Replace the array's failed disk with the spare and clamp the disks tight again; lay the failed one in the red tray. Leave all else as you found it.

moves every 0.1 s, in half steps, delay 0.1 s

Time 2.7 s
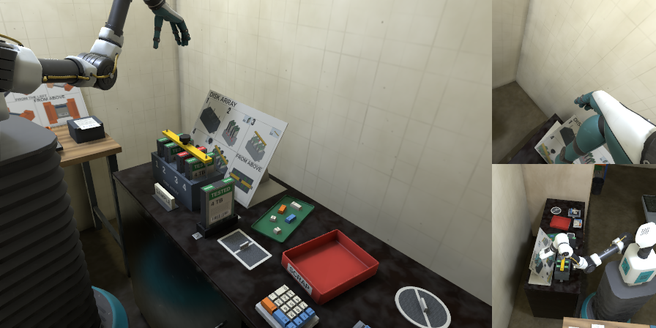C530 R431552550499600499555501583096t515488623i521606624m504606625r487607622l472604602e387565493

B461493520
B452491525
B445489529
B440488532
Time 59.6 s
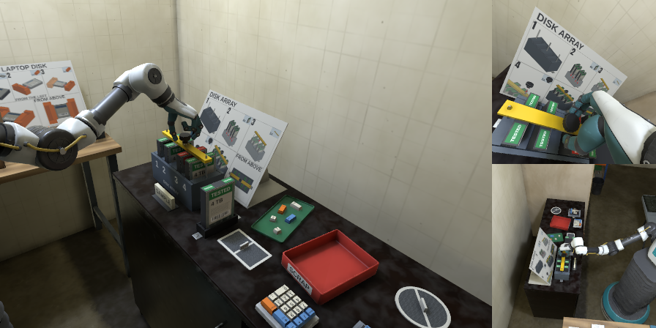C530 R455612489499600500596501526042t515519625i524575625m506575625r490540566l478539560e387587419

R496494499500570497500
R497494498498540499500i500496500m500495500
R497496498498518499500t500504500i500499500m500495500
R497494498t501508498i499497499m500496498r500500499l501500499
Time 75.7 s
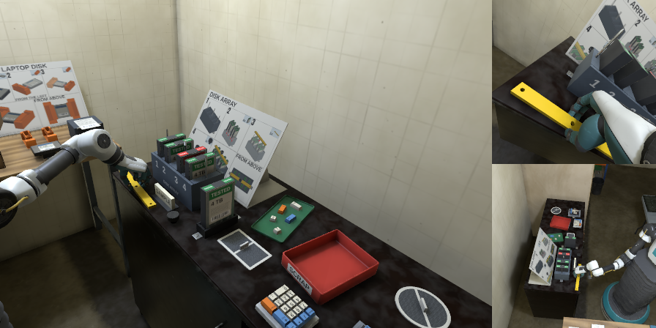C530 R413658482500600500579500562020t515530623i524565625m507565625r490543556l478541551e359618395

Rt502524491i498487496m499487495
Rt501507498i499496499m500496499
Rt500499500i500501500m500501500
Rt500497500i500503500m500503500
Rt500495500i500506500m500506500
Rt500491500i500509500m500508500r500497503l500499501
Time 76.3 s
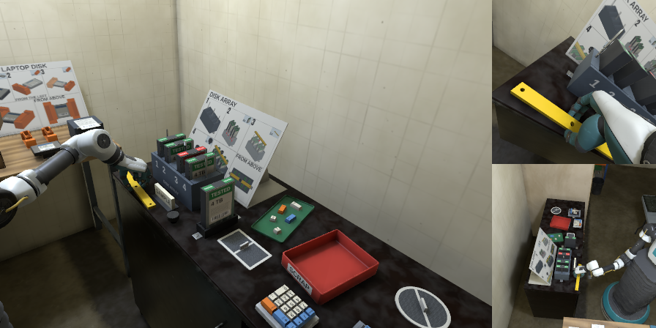C530 R413658482500600500579500562026t515527624i524567625m507567625r490543556l478541551e359618395

Ri500507500r500498506l501498505
Rt500496501r500499504l500499504
Ri500501501m499502501r500500507l500499503
Ri500498501l500500502
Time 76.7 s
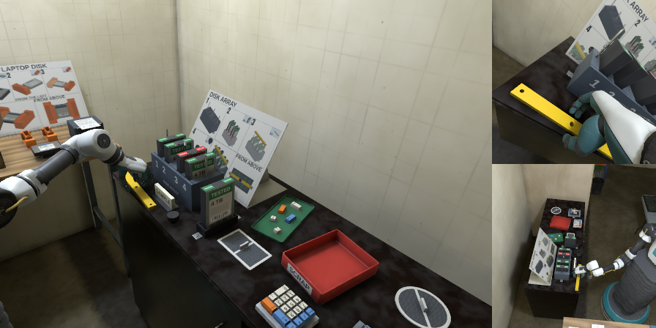C530 R413658482500600500579500562041t515519624i524575625m507574625r490541561l478540555e359618395

Rt500501500
Ri500498500r500500502l501500502
hold
Rl500500502
R496482499l500500502
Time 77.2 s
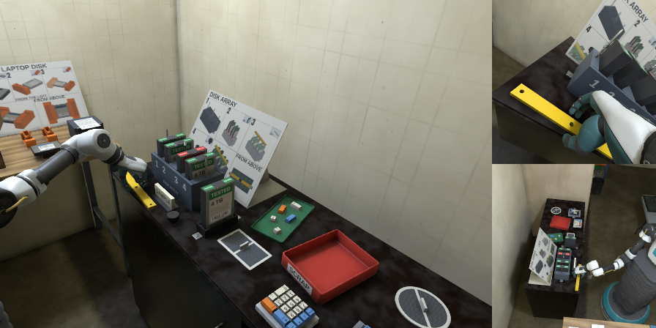C530 R413658482500600500579500562039t515520624i524573626m506575626r490540566l479539558e359618395

R497458498t500499500i500500499m501501500
R508428496506500495500t500487500i500513500m501513500
R525410486513498490500t500475500i500525500m500524499
R540400477520498483500t501473499i500527500m500528499
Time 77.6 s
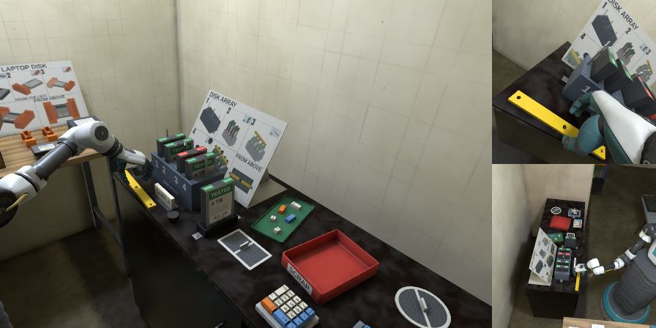C530 R415646481503600504579495562063t515509625i524586626m507587626r490540566l478539559e359618395

R550398470527498478500t500479498
R556400469530498477500i500507499m500509500
R559402471528498479500i500504499
R567404480522498481500
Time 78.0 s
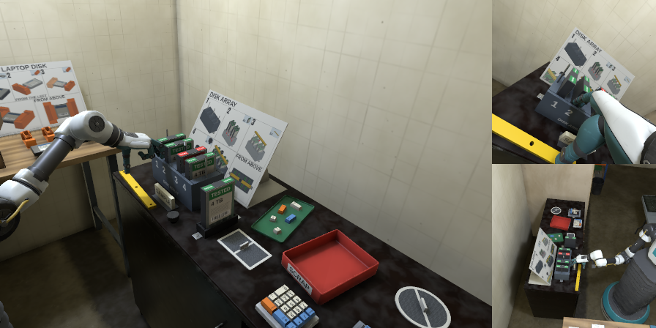C530 R427626476518596523575472560096t515488623i524604625m506606625r490540566l478539559e366621387

R576412489512498487500
R588422503500496497500
R598434516487496508500
R600450527478498513500
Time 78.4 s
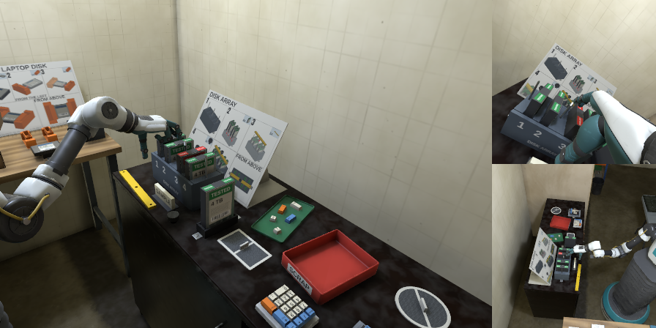C530 R445611476520595525573469561096t515488623i524606624m506606625r490540566l478539559e385614389

R592464531471500518500
R568478526474500518500
R546484519481500516500
R523492510488498509500
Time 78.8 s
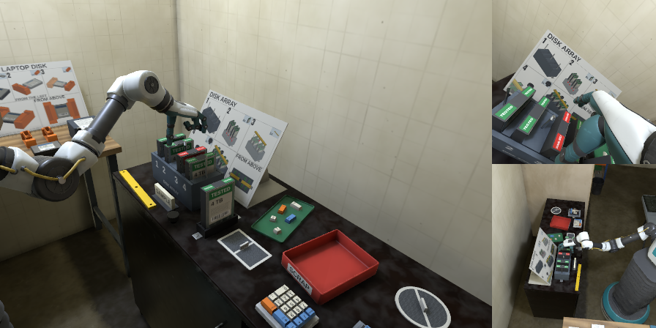C530 R460607481508599508575489565096t515488623i524606624m506606625r490540566l478539559e396597403

hold
hold
hold
R497496500
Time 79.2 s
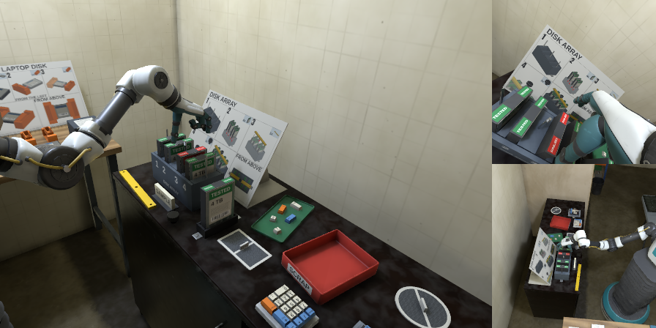C530 R461607481506600506575492566096t515488623i524606624m506606625r490540566l478539559e397595404

hold
Rt500496499i499505498m500502499r500500502
Rt500489495i499514493m499509495r499503518l501497507
Rt500482489i498518489m498514491r496528543l499508531
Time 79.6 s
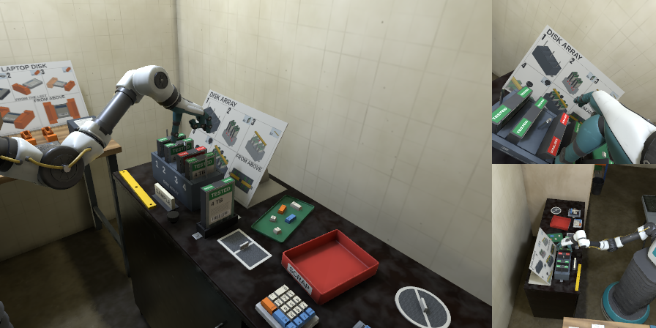C530 R461607482506600506575492566096t515483621i523611622m506609624r490540571l479539561e397595405

Rt501481486i498517487m498520485r495568543l494544545
Ri499514487r497579521l489581521
Rt499493494i499508492m499510492r501562496l492573496
Rt497498497i500504495l496540482
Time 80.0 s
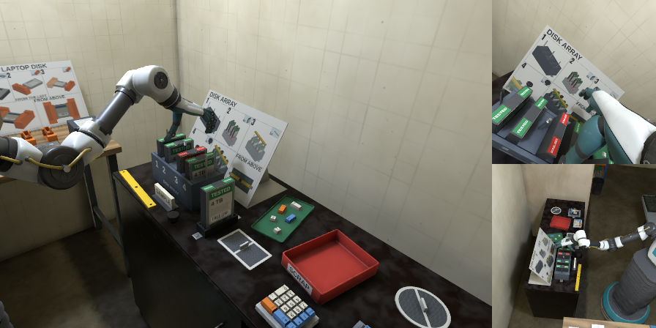C530 R461607482506600506575492566096t515465608i521628609m504629609r486618611l469610598e397595405

Rr501512493l501512490
R497502498t501504504i500490508m500493507r500495506l503494506
R498520499t502512509i500488510m500488510r500490509
R498538499t502511509i500487510m500487510r500489509l502490509
